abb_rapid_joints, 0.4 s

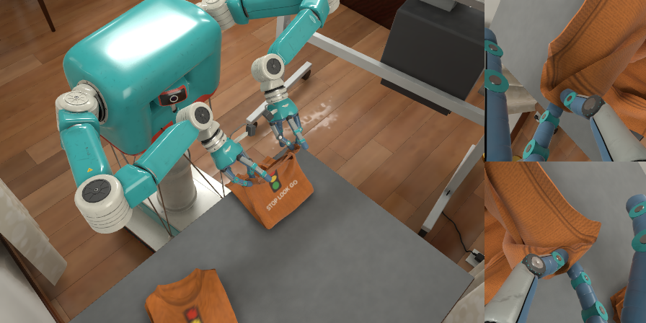R joints 93 51 -70 130 -127 88 7, 473 -98 933, 70 12 -70, 9 -99 -8, 0, tips 0 -5 124, 75 0 122, 0 8 125, -75 0 122. L joints 106 53 -87 124 -124 63 -8, 496 58 937, 66 -30 -69, -43 -90 -2, 0, tips 0 3 124, 82 0 120, 0 -9 126, -75 0 122. Torso joints 313. Base. Camera 836 -577 1841, -37 46 -81, 78 63 0
T_ROB_R: MoveAbsJ [92.8,50.8,-70.5,130.5,-127.4,88.1,7.2], vmax, fine, tool0;
T_ROB_R: g_MoveTo 0.2;
T_ROB_R: Set_thumb [0.0,-5.2,124.3];
T_ROB_R: Set_index [74.9,0.0,121.7];
T_ROB_R: Set_middle [0.0,8.4,125.5];
T_ROB_R: Set_ring [-75.1,0.0,122.2];
T_ROB_L: MoveAbsJ [106.4,52.8,-86.6,123.9,-124.3,63.2,-7.9], vmax, fine, tool0;
T_ROB_L: g_MoveTo 0.0;
T_ROB_L: Set_thumb [0.0,2.8,124.2];
T_ROB_L: Set_index [81.5,0.0,119.7];
T_ROB_L: Set_middle [0.0,-9.1,126.2];
T_ROB_L: Set_ring [-74.9,0.0,122.2];
Set_torso [312.8];
Set_base [0.0,0.0,0.0];

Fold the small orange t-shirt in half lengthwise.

T_ROB_R: MoveAbsJ [90.5,47.3,-73.9,135.4,-132.6,92.4,12.9], vmax, fine, tool0;
T_ROB_R: g_MoveTo 0.0;
T_ROB_R: Set_thumb [0.0,14.9,111.4];
T_ROB_R: Set_index [75.0,0.0,121.6];
T_ROB_R: Set_middle [0.0,-19.6,105.1];
T_ROB_R: Set_ring [-75.4,0.0,121.8];
T_ROB_L: MoveAbsJ [103.2,51.9,-88.2,129.4,-130.8,66.9,-2.5], vmax, fine, tool0;
T_ROB_L: Set_thumb [0.0,-15.8,111.2];
T_ROB_L: Set_index [84.6,0.0,117.2];
T_ROB_L: Set_middle [0.0,20.5,104.9];
T_ROB_L: Set_ring [-74.9,0.0,122.3];
Set_base [0.2,0.0,0.0];
